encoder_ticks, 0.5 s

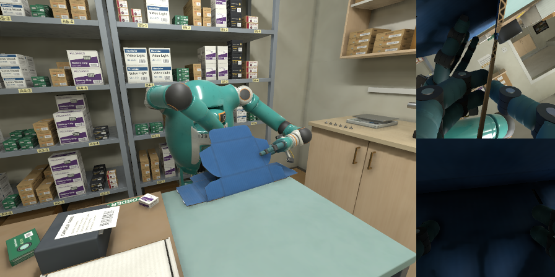R joints 108 20 -111 123 -142 100 50, 424 -17 21, 84 -11 -53, -8 -99 8, 92, tips 0 -56 146, 12 54 147, -12 54 147. L joints 27 50 -18 107 -56 56 -12, 422 104 91, 10 -98 -16, 83 -1 56, 0, tips 0 9 144, 12 -4 146, -12 -6 145. Torso joints 477. Base. Camera 1036 -342 392, -90 33 -30, 35 94 -3
3281,2271,786,3450,437,3188,2612,92,0,-56,146,12,54,147,-12,54,147,2360,2620,1848,3260,1409,2683,1911,0,0,9,144,12,-4,146,-12,-6,145,477,0,0,2048

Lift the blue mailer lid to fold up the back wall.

3272,2285,779,3454,417,3166,2625,77,0,-54,146,12,54,147,-12,47,148,2402,2622,1843,3234,1405,2685,1929,0,0,-18,127,12,18,132,-12,14,135,476,0,0,2048
